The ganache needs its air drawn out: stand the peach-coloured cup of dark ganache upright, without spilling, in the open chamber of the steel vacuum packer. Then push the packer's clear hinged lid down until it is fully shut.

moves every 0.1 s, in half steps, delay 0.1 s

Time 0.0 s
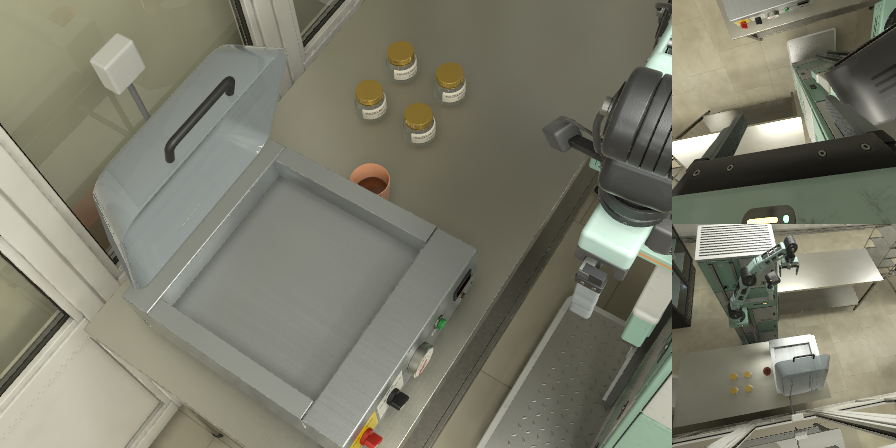C560 R545686339500600500558500582110e581672402

hold
R493504501
R478512506
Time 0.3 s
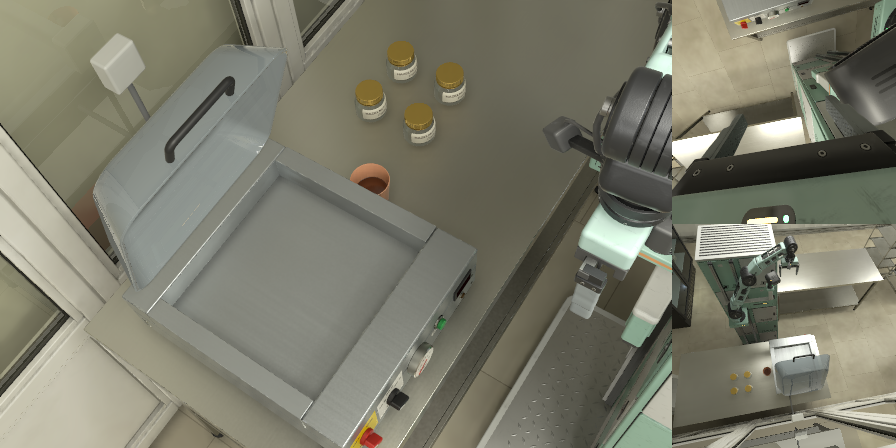C560 R545686339500600500558500582110e581672402

R456526512
R436540519
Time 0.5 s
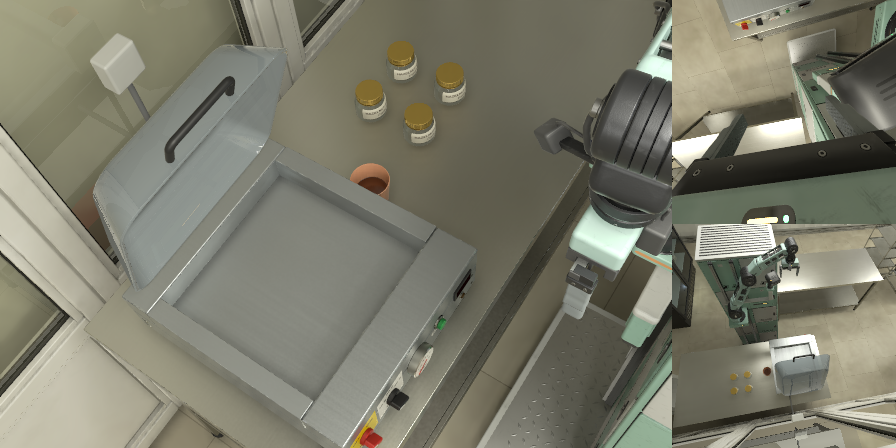C560 R541688340500600500558500582110e580672403

R417550526
R406556532
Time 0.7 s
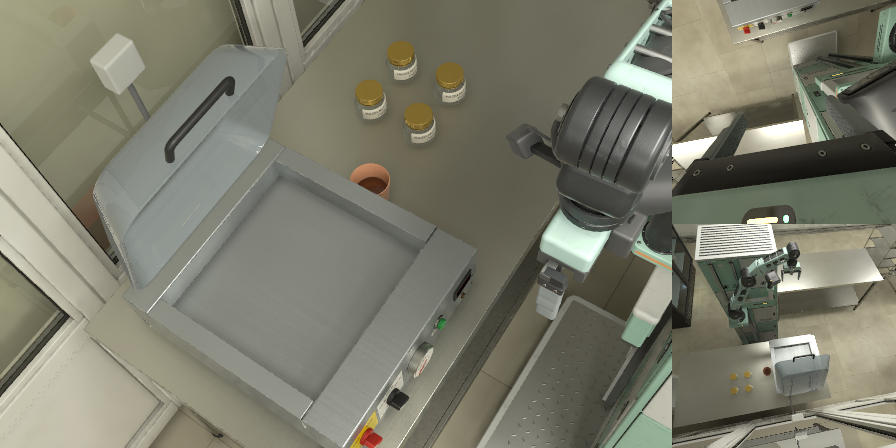C560 R533693342500600500558500582110e578672405

R405558536499496502500
R405560540499492502500
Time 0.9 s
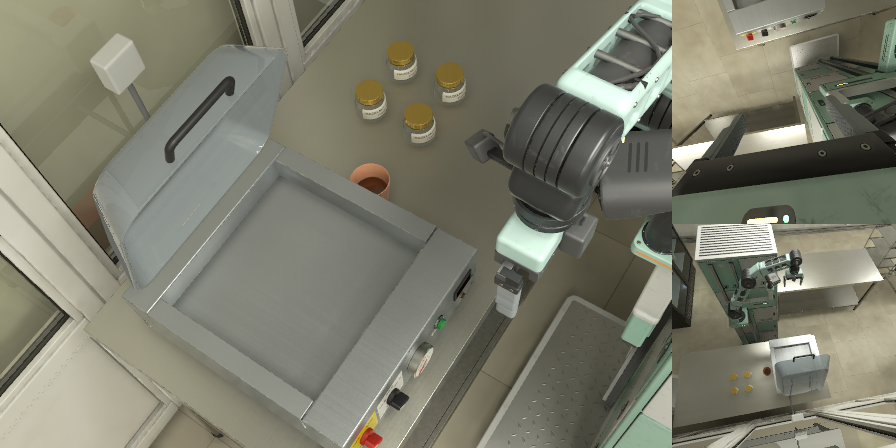C560 R524699346500600500557500582110e575672406

R405560545500488504500
R406562548500484504500
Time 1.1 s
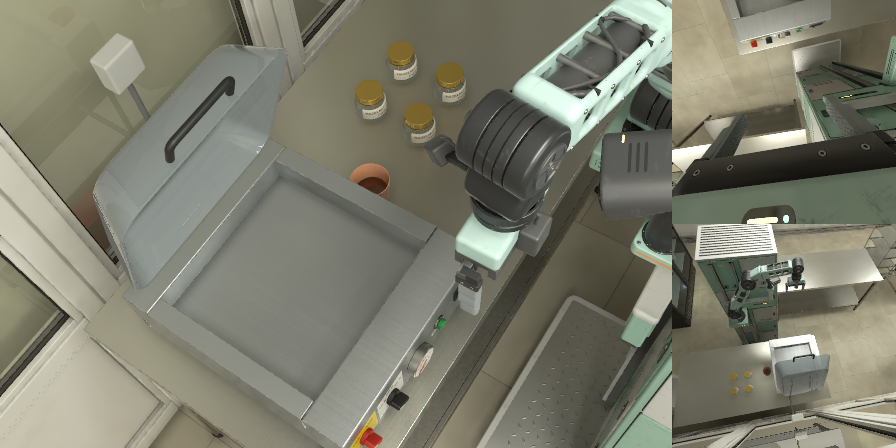C560 R512707351499600500553501585110e572672408

R409564551500480506500
R415564553500478506500
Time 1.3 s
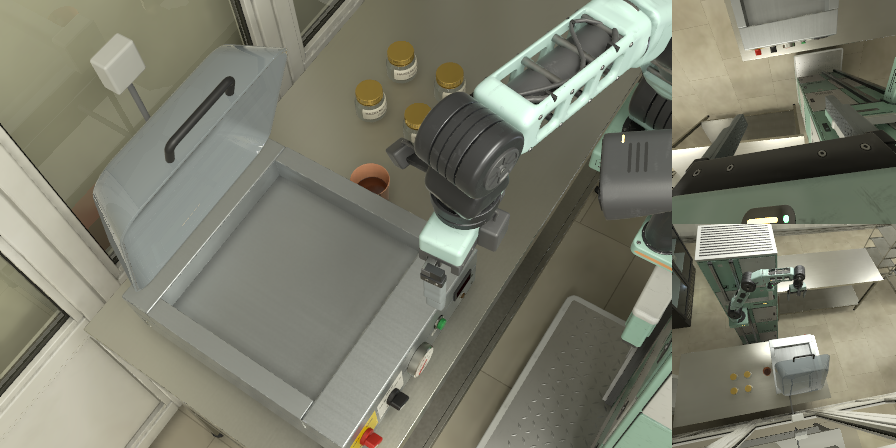C560 R506711355498600499548502588110e569672410

R417564558500478506500
R420564562500476506500
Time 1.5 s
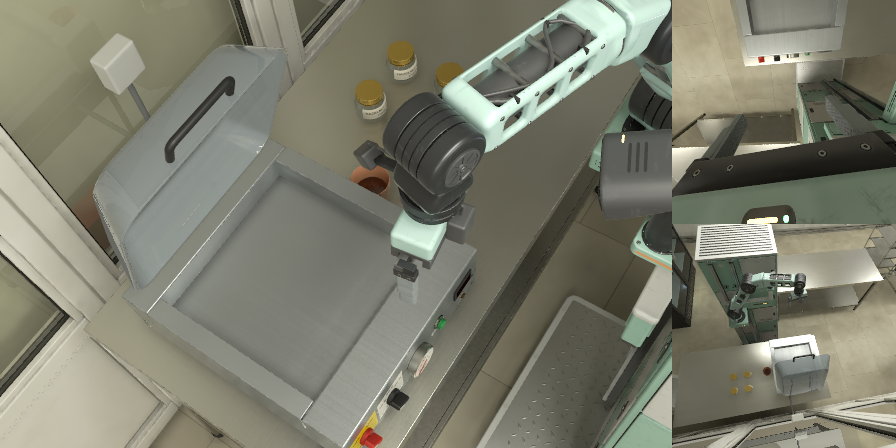C560 R497718361496600499541503591110e567673412

R425564566499476508500
R429566570499474508500
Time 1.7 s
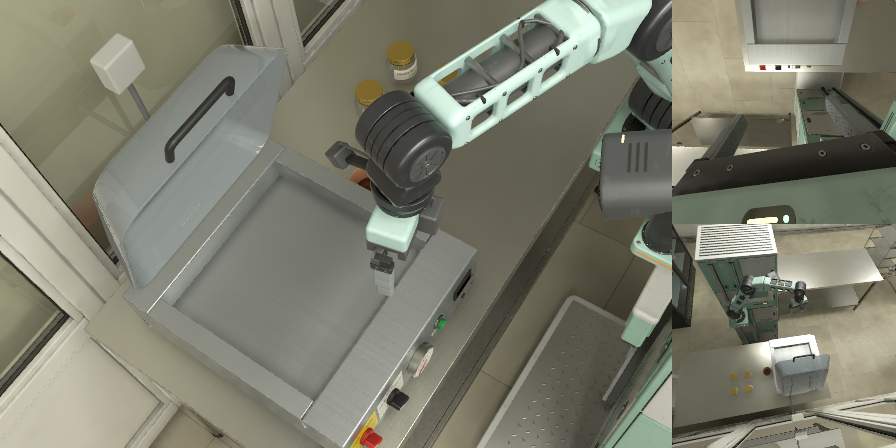C560 R489725367494600498533504594110e565673414

R437566573499474508500
R440568577500474506500
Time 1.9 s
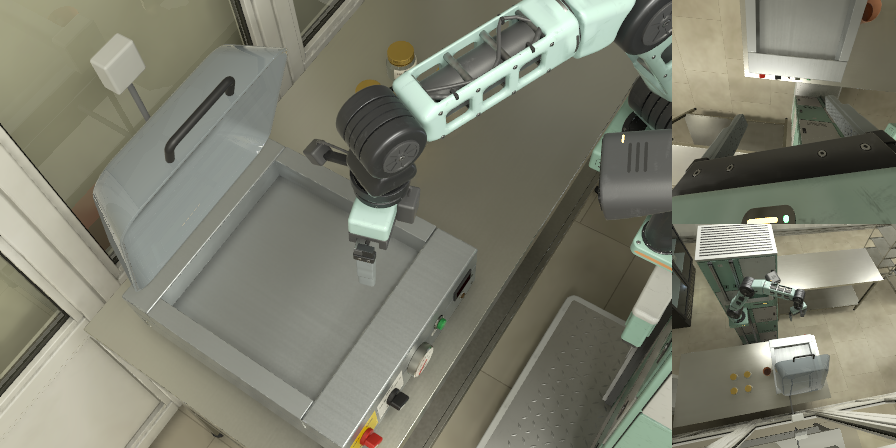C560 R483731374492600497525505597110e563673417

R444568581500472506500
R451568581499472508500
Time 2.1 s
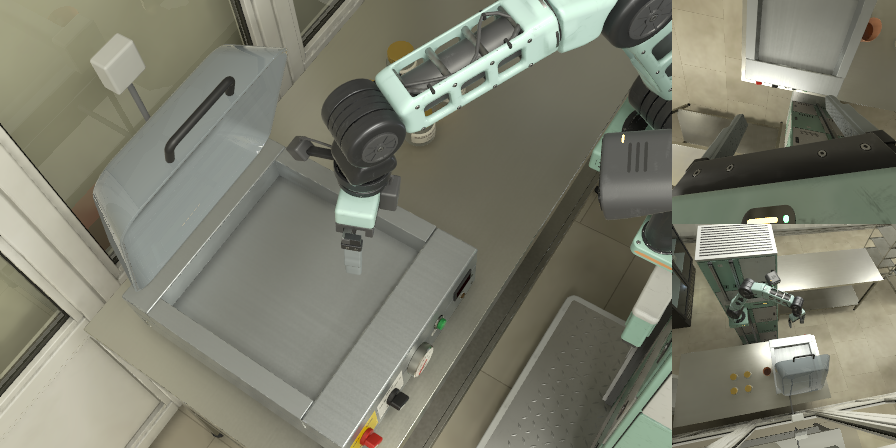C560 R476740385490599495513506599110e560674420

R457570586499472508500
R464568587499472508500
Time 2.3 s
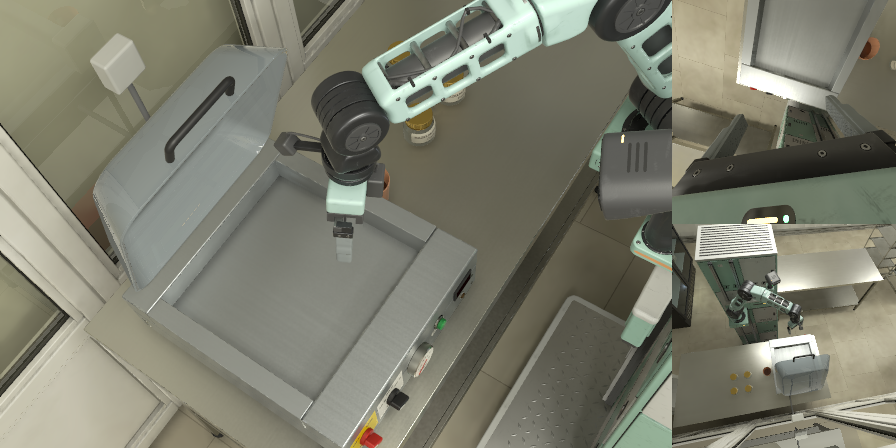C560 R473745391488599494506507600110e559674424

R467570590499472508500
R472570592499472508500
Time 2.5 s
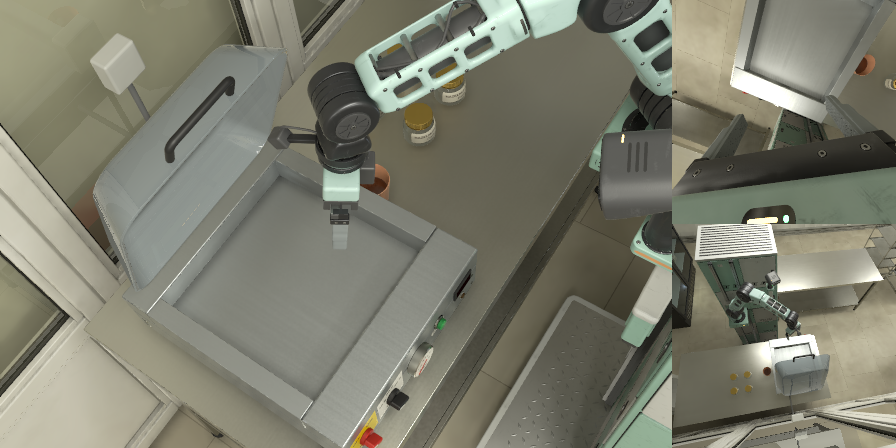C560 R469752400486599492496507600110e557674427

R478570593500470506500e482506534
R485570593500470506500
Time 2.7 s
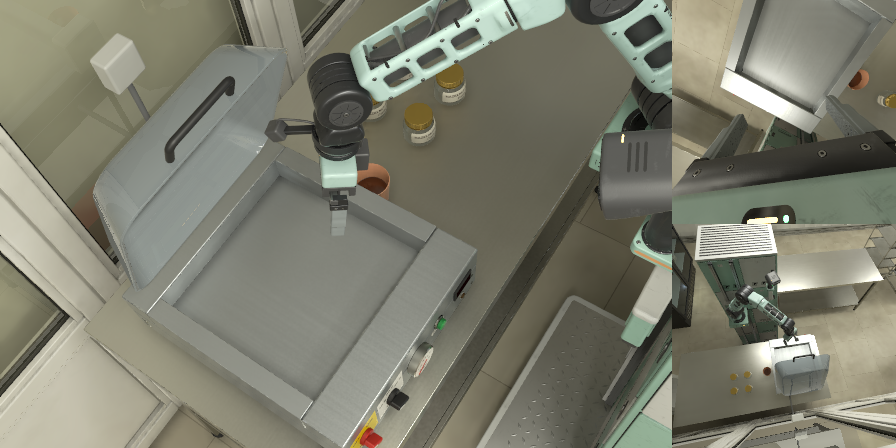C560 R467759409485598490486508599110e555674431

R491570594499470508500
R497568594499472508500
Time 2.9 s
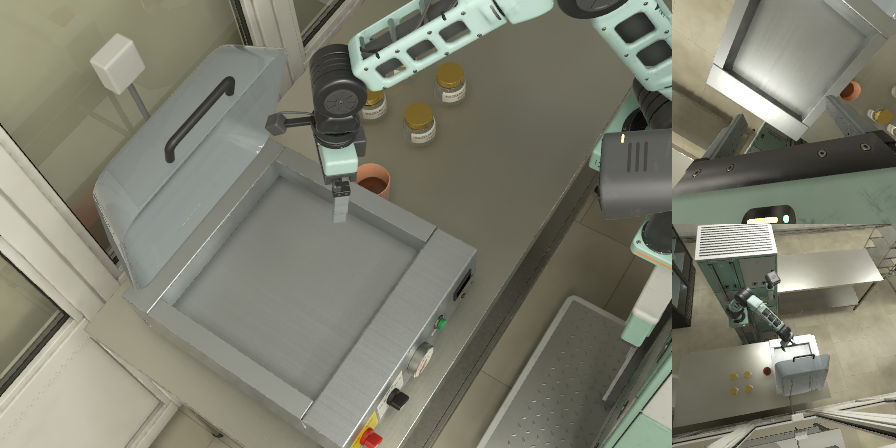C560 R465768421483598488473508596110e553675435

R502568594499472508500
R504572593500472506500
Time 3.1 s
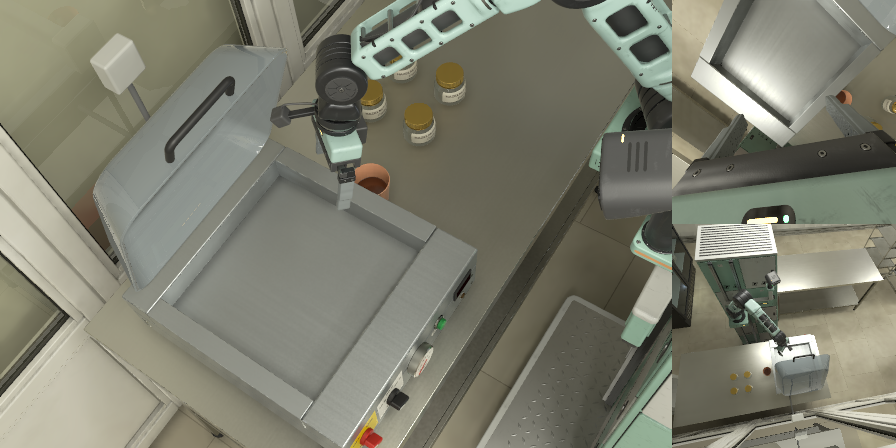C560 R465775430482597485464507593110e551676440

R508572594499472508500
R513570592499472508500
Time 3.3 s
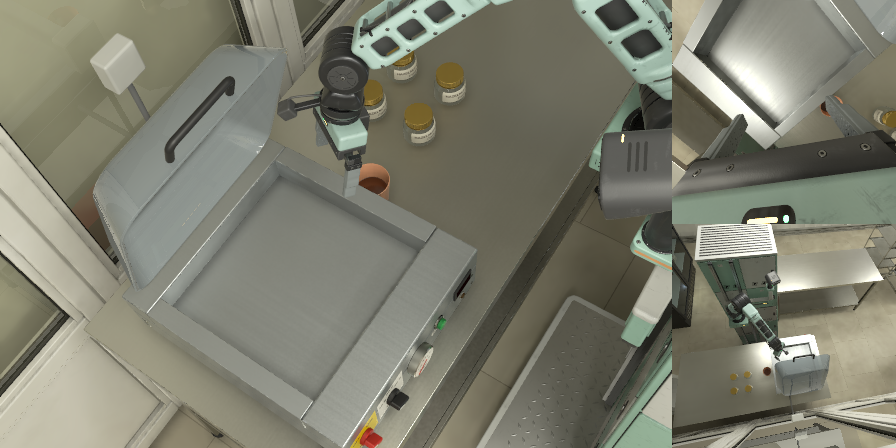C560 R466782439481597483455507589110e549678446

R520572593499472508500
R522572587500472506500
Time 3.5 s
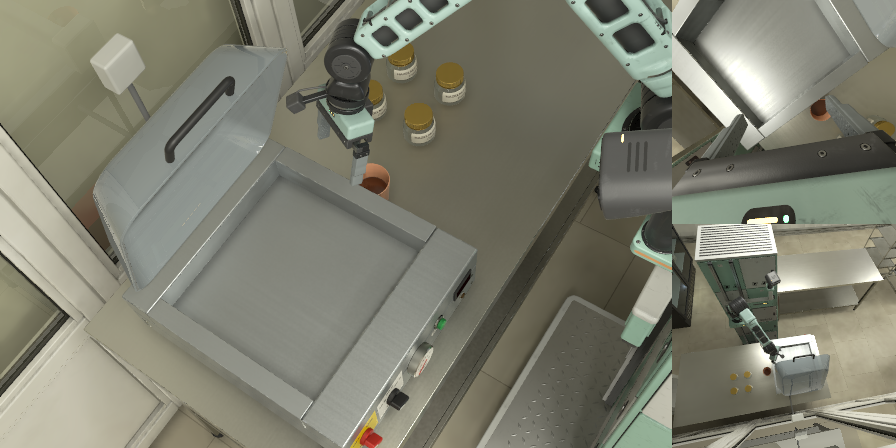C560 R468790449480596481447506584110e547680453

R524574588500474506500
R526576587500474506500
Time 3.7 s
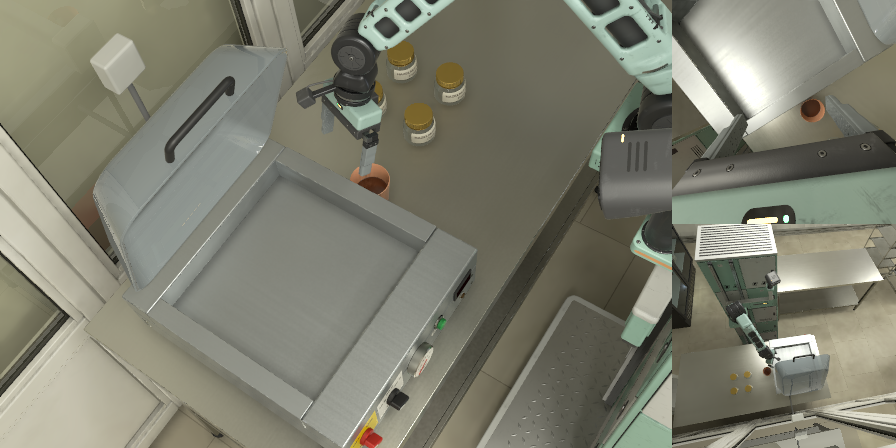C560 R470795455480596479441505581110e546683461

R531580582500474506500
R532582579500476506500
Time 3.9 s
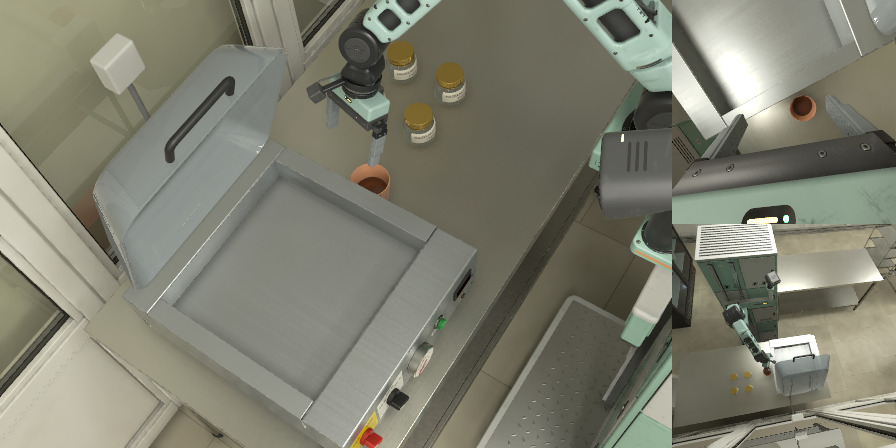C560 R473805465480595477432504573110e544687470

R532588574500476506500
R529592566500478506500
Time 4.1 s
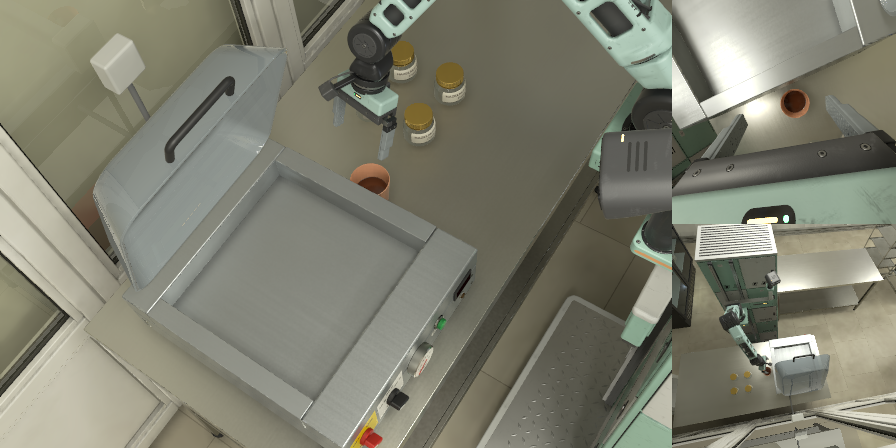C560 R475812471480595475428503569110e544692479

R524596551500480506500
R518598536500482504500
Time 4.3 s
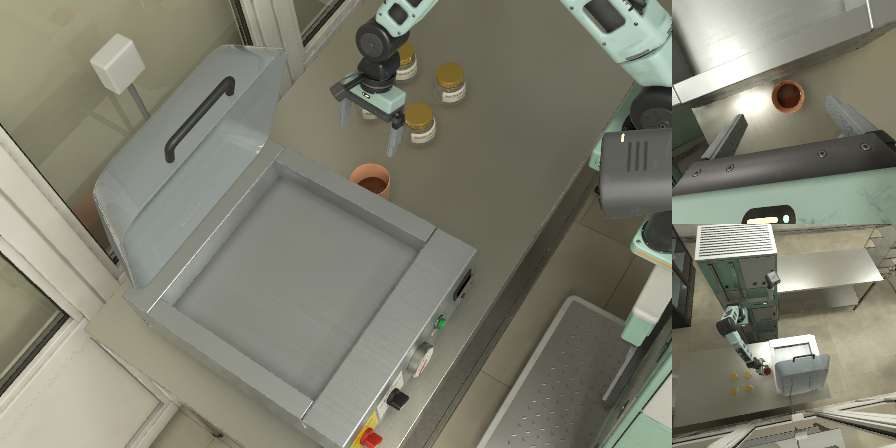C560 R478821477480594474423502564110e542699487

R508584512500486504500
R501566498501490503500
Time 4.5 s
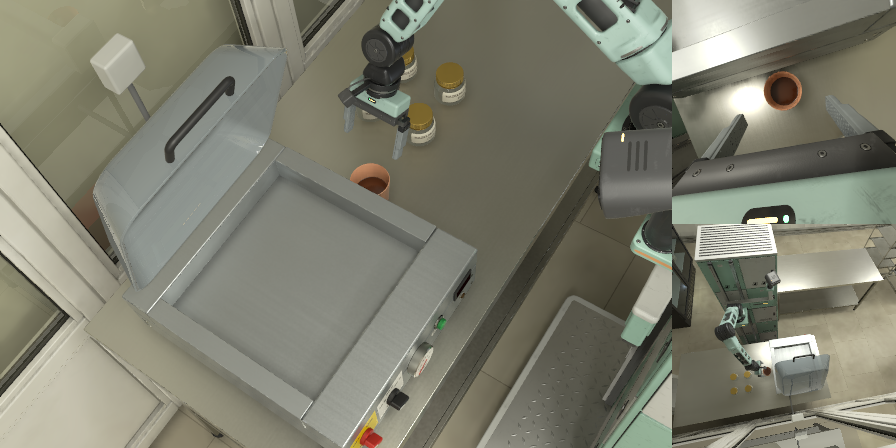C560 R479831479480594472420501560110e540706492

R497538492
hold
